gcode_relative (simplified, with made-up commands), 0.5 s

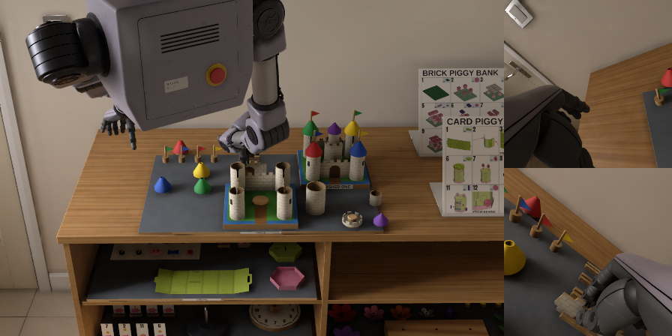R 462 -427 61, 0 0 -100, 86 -52 0, 1, tips 15 37 125, 21 53 125, 5 53 125, -11 40 66, -27 38 60. L 615 -95 184, 0 0 -100, -100 0 0, 96, tips 15 12 123, 26 -105 124, 5 -106 125, -16 -106 122, -40 -102 103. Base. Camera -1261 559 1251, 74 -43 -52, -51 -86 -1

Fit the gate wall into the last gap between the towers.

T1 G91 G1 X-1.2 Y-0.3 Z26.3 A0.0 B0.0 C0.0 S0.0
T1 M100 (thumb) 0.9 9.8 -4.8
T1 M100 (index) -1.1 -5.2 -1.8
T1 M100 (middle) 0.0 -4.2 -2.8
T1 M100 (ring) 0.1 0.2 -4.5
T1 M100 (little) 0.3 0.0 -3.8
